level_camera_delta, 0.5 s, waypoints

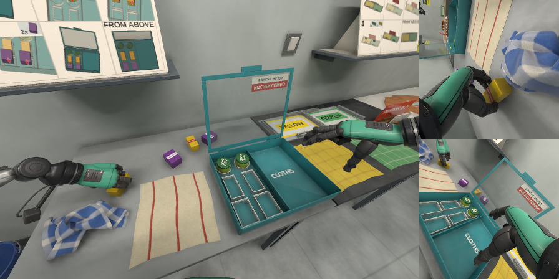R 328 289 270, -20 97 16, -74 -25 63, 96, tips 15 -12 123, 23 106 124, 6 106 125, -10 40 66, -21 39 60. L -338 456 286, -11 86 50, -99 -13 0, 40, tips 15 -18 124, 24 -73 125, 6 -73 125, -10 -40 66, -21 -39 60. Base. Head 0 33. Camera 490, 0 66 76, 100 0 0

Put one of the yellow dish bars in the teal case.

R500500500t500500500i500500500r500500500l500500500 L500500500500500500481t502475494i499513497m500513496r500500496l501500497 B500500500
